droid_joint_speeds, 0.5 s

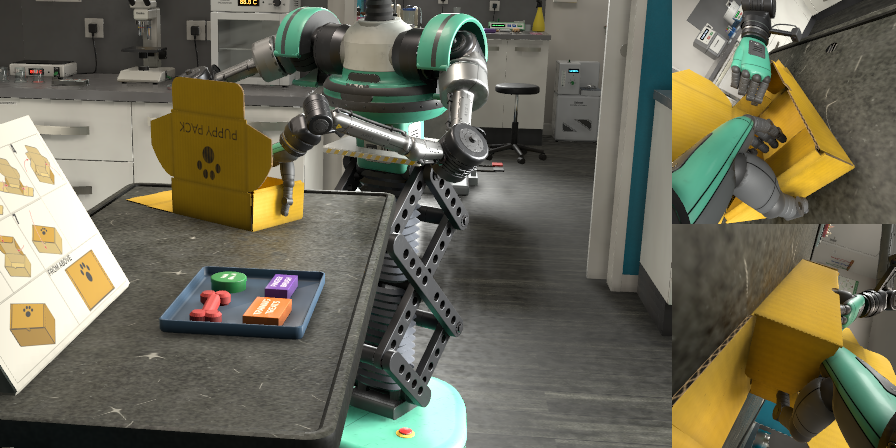R joints 53 58 -68 113 21 -17 -29, 568 -109 47, 91 1 -41, -1 100 1, 0, tips 17 36 108, 19 49 108, 6 45 63, -10 43 56, -22 42 51. L joints 51 28 -36 86 77 -82 -60, 535 78 37, 14 -7 -99, 4 100 -6, 76, tips 15 -1 124, 21 -92 125, 4 -92 125, -13 -92 122, -27 -90 109. Torso joints 259. Base. Camera 2000 1317 484, -78 -57 -25, -59 81 2

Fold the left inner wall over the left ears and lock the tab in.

[0.00, 0.00, 0.00, 0.00, 0.00, 0.00, 0.00, 1.00, 0.000, 0.000, 0.000, 0.000, 0.000, 0.000, 0.000, 0.000, 0.000, 0.000, 0.000, 0.000, 0.000, 0.000, 0.000, -0.14, 0.02, 0.19, 0.00, 0.21, 0.13, -0.20, 0.52, 0.001, -0.049, -0.001, -0.002, 0.027, 0.001, 0.000, 0.013, 0.000, 0.000, 0.015, 0.000, 0.001, 0.013, 0.004, 0.000, 0.000, 0.000, 0.000]
